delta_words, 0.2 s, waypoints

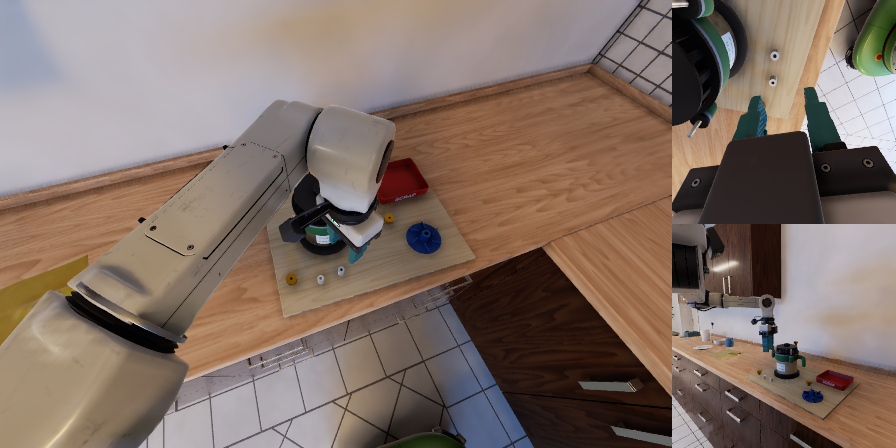R 18 408 202, 0 100 0, 65 0 -76, 42. Base. Head -14 59. Camera 600, 0 86 52, 100 0 0

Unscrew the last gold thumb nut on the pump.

R left 11 up 22 away 32 cw 26 B500500500 E500500
